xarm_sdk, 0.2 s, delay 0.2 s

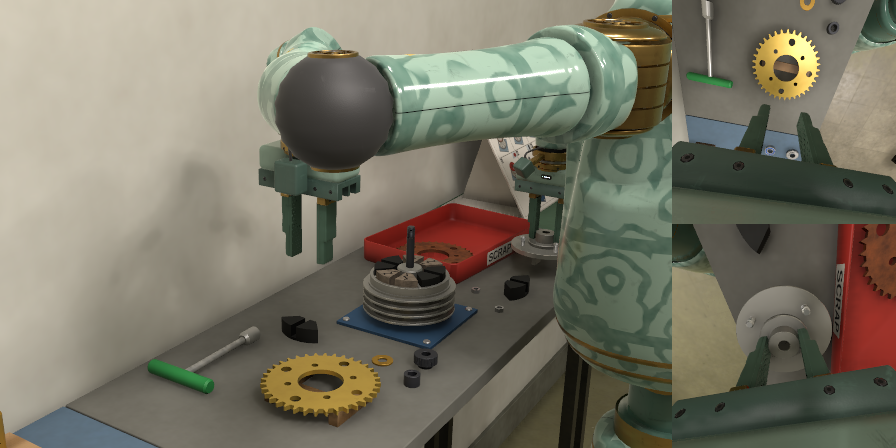R 292 -310 907, 0 1 -100, 100 0 0, 33. L 359 305 1052, 0 0 -100, -100 1 0, 34. Base. Camera -196 1081 1402, 53 -79 -32, -83 -56 0
right.set_servo_cartesian([291.8, -310.3, 907.3, 179.8, -0.4, 89.9])
right.set_gripper_position(259)
left.set_servo_cartesian([359.2, 305.0, 1051.6, -179.7, -0.1, -90.6])
left.set_gripper_position(261)
base.move(0.0, 0.0, 0.0)

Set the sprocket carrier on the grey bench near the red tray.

right.set_servo_cartesian([292.1, -309.5, 885.9, 179.8, -0.3, 89.8])
right.set_gripper_position(10)
left.set_servo_cartesian([359.2, 305.3, 1051.5, -179.7, -0.1, -90.6])
